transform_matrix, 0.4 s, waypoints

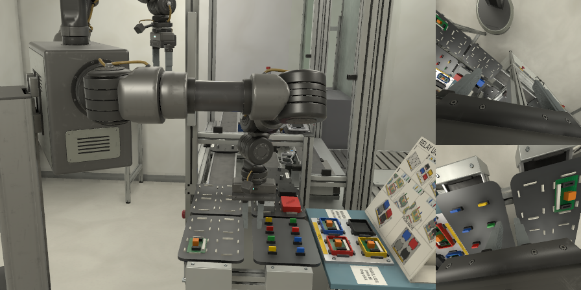R 440 -215 80, 1 0 -100, -87 49 -1, 25. L 375 292 437, 0 0 -100, 0 100 0, 110. Base. Camera -150 -1172 598, 43 86 -26, 90 -45 2
right matrix: -0.490 -0.871 0.008 0.440 -0.871 0.490 0.000 -0.215 -0.003 -0.007 -1.000 0.080; gripper: 0.025
left matrix: -1.000 0.000 0.000 0.375 0.000 1.000 0.000 0.292 0.000 0.000 -1.000 0.437; gripper: 0.110
base: 0.000 0.000 0.000

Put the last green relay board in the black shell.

right matrix: -0.490 -0.872 -0.001 0.309 -0.872 0.490 -0.001 -0.160 0.002 0.001 -1.000 0.072; gripper: 0.029
left matrix: -1.000 -0.001 0.000 0.375 -0.001 1.000 0.000 0.292 0.000 0.000 -1.000 0.437
base: 0.000 0.000 -0.001
